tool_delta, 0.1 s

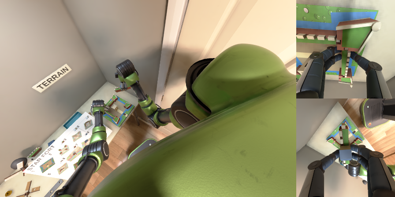R -184 585 428, -20 98 -8, 36 0 -93, 19, tips 0 -18 144, 12 18 146, -12 18 146. L -402 888 397, 13 98 18, -84 1 54, 15, tips 0 16 145, 12 -16 146, -12 -15 146. Base. Camera 1745, 0 87 49, 100 0 0

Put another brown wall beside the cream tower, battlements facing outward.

R500500500500500500485t500512496i500491497m500489496 L501500501500500500505t500503500i500497500m500497500 B500500500
